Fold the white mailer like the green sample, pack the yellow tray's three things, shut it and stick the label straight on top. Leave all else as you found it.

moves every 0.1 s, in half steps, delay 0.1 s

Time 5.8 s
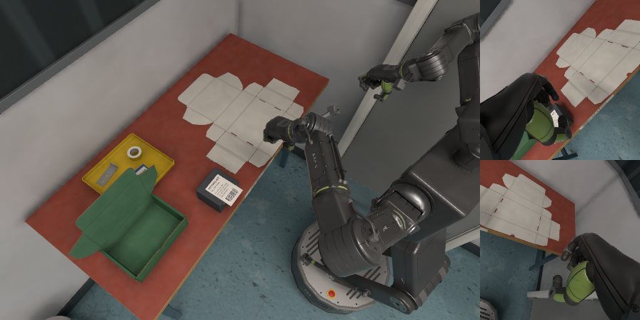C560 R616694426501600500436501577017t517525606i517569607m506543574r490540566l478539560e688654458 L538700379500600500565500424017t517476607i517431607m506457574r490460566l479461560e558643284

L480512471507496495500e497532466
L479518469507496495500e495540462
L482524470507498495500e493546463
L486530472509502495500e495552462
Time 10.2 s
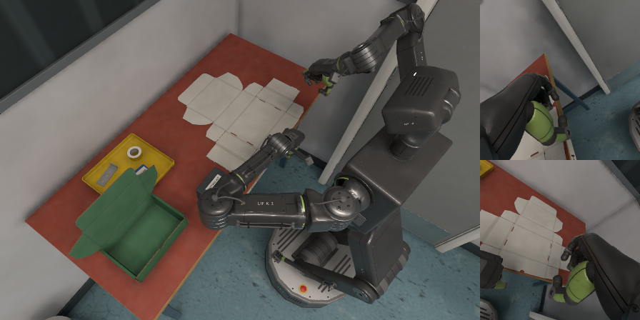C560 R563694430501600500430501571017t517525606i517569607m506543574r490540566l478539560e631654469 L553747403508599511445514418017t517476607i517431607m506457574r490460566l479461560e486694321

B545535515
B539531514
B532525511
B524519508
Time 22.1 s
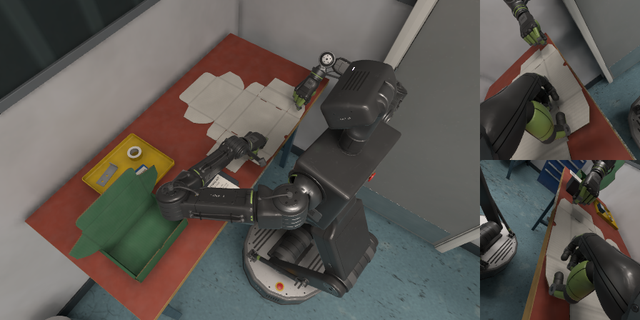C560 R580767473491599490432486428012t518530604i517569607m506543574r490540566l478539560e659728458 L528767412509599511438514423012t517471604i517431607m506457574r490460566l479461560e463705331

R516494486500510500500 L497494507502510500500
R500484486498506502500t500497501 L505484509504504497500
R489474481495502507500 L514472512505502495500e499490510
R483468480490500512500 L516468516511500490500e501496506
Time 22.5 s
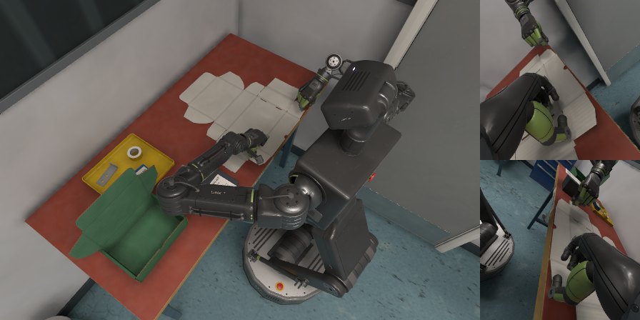C560 R582764469488599489429483432017t517524606i517569607m506543574r490540566l478539560e665727454 L529764415511599512433517427016t517475606i517431607m506457574r490460566l479461560e463702335

R481468479484498516500 L519470517516500486500e499506494
R480472477481498521500 L521474517521500481500e500518488
R478478475477500524500 L521476519525500476500
R478484473475500524500 L523482519527500476500
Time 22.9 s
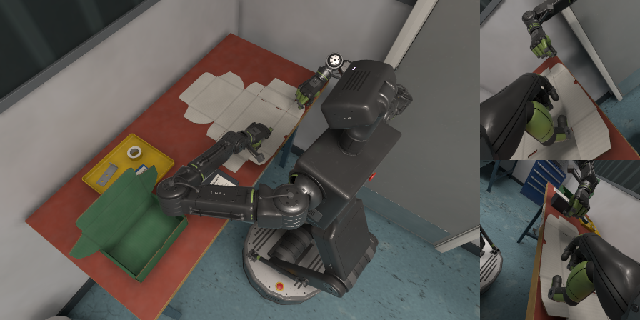C560 R577759464474593475433464435017t517524607i517569607m506543574r490540566l478539560e663732452 L534758420524593526437536431016t517475606i517431607m506457574r490460566l479461560e463705333

R478486473477500526500 L523488521527498476500
R476492471479500523500e487532482 L524494523523498480500
R476500473484500516500 L524500523518498485500
R478512477491500509500 L521512519509500491500
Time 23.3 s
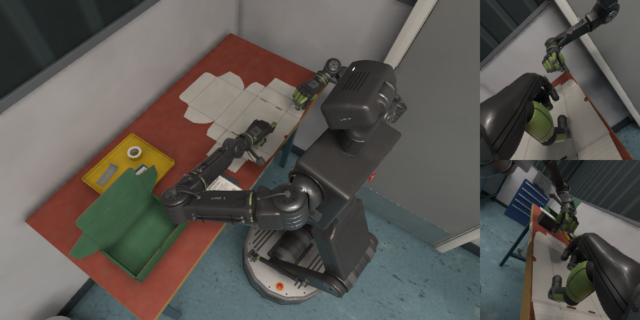C560 R571757458460583462440444442017t517524607i517569607m506543574r490540566l478539560e660739448 L540756426537583541444556439016t517475606i517431607m506457574r490460566l479461560e465715332

R481520483 L514522516
R488514488 L509514507502500500500e506510513
R497504494 Le499496506
hold
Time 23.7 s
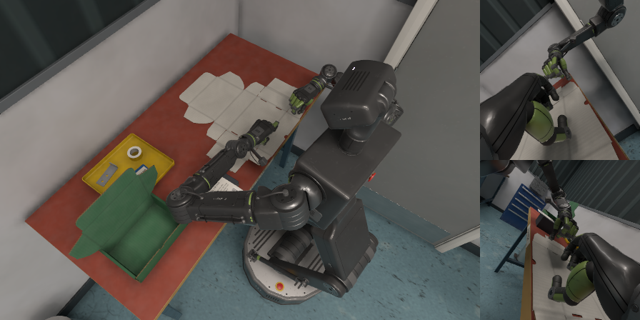C560 R569760456458582461441443443017t517524607i517569607m506543574r490540566l478539560e659742447 L542759429539582542445557440016t517475606i517431607m506457574r490460566l479461560e467720334

hold
L500498498
hold
R497504494 L504506501
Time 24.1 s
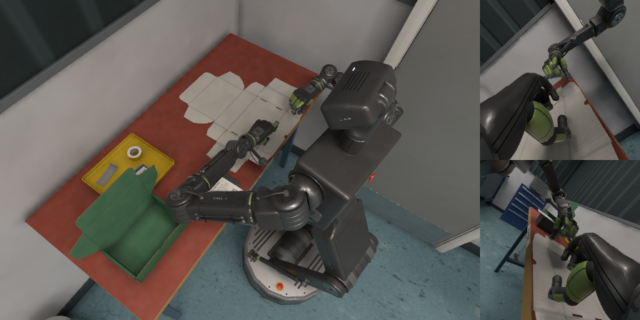C560 R569760456458582461441443443017t517524607i517569607m506543574r490540566l478539560e659742447 L542759429539582543445557440016t517475606i517431607m506457574r490460566l479461560e467719334

R490516487 L509516507
R486524484 L514524512
R484526484 L516528514
R486528484 L514530512
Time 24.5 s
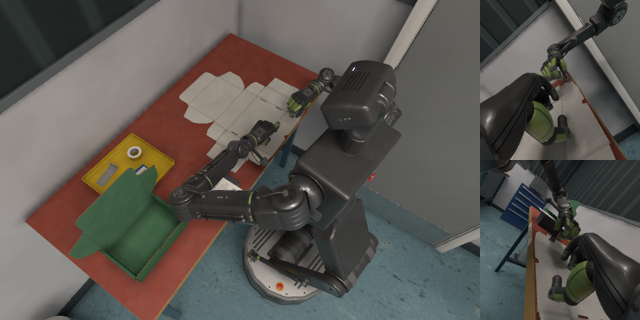C560 R566765453458582461441443443017t517524607i517569607m506543574r490540566l478539560e657744445 L544764431539582542445557440016t517475606i517431607m506457574r490460566l479461560e469723338

R488530484 L511530508
R492522487 L509522505
R497510492 L504510501
R502484500 L497482496
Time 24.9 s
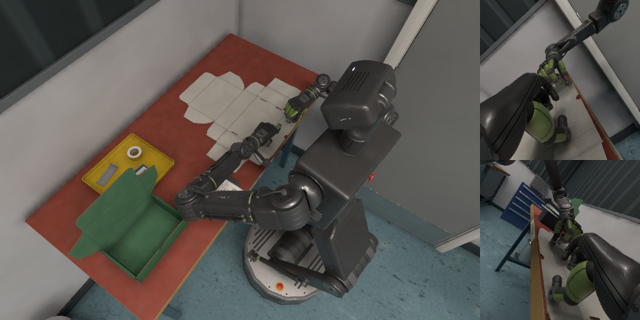C560 R564770451458582461441443443017t517524607i517569607m506543574r490540566l478539560e656747444 L546769433539582542445557440016t517475606i517431607m506457574r490460566l479461560e471728339

R507448503 L495448491
R509424509 L490424487
R512418514 L484418486e479454483
R513424533 L465424485e491500455
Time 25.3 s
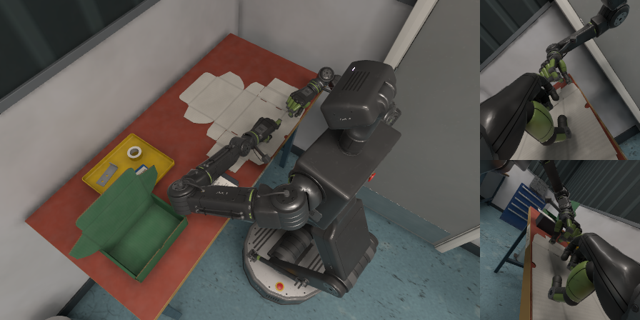C560 R566757454458582461441443443017t517524607i517569607m506543574r490540566l478539560e658742447 L544756432538582543445557440016t517475606i517431607m506457574r490460566l479461560e466716339

R517436558 L438438479e495516436
R519456578503500495500 L419456473496500503500
R525478585509500491500e487456548 L411478470491502507500
R529496587514500486500 L410498467486502512500
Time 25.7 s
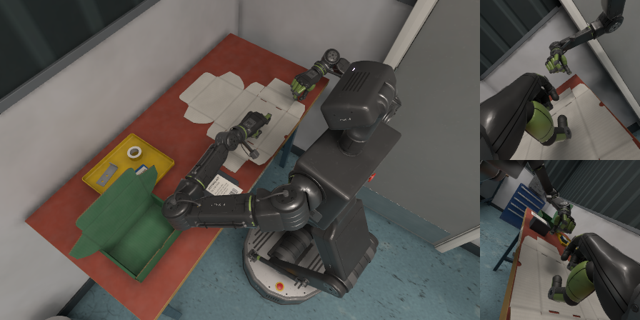C560 R569747467460584462439445442017t517524607i517569607m506543574r490540566l478539560e656737454 L530747427537583541444555438016t517475606i517431607m506457574r490460566l479461560e465717328

R533512586517500481500 L414512464480500517500
R534520584521500477500 L414520462477500522500
R534522584523500476500 L413522460477500522500e493466477
R534520584523500478500 L413522460479500521500e493466479
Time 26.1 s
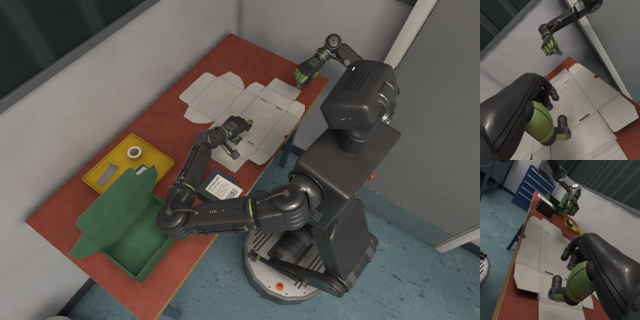C560 R577751487473593474433462436017t517524607i517569607m506543574r490540566l478539560e653728463 L511750420525593528437537432016t517475606i517431607m506457574r490460566l479461560e464713320

R534520584521500479500 L413522460477500522500
R529532575519500479500 L422534467478500517500
R517550558516500484500 L438550479486500514500
R503564538511500490500 L460566490491500509500
